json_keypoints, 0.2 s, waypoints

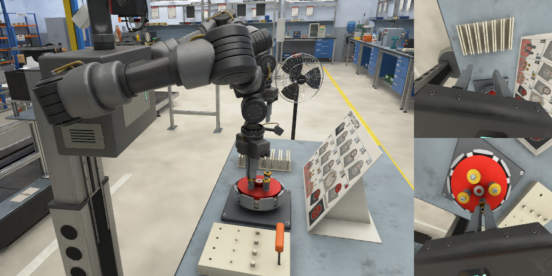R 490 -23 134, 0 -1 -100, 61 -79 0, 8. L 520 277 222, 0 0 -100, 90 -43 0, 46. Base. Camera 493 -869 575, -15 92 -36, 99 15 -2
{"right": {"points": [490.4, -22.1, 253.7, 481.4, -11.7, 133.7, 498.6, -34.2, 133.8]}, "left": {"points": [520.4, 276.6, 342.5, 549.9, 262.5, 222.4, 490.7, 290.8, 222.5]}, "base": [0.0, 0.0, 0.000]}

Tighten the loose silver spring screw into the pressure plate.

{"right": {"points": [490.1, -21.3, 253.6, 489.8, -11.8, 133.6, 490.7, -32.2, 133.7]}, "left": {"points": [520.1, 276.6, 342.5, 549.7, 262.6, 222.5, 490.5, 290.8, 222.5]}}
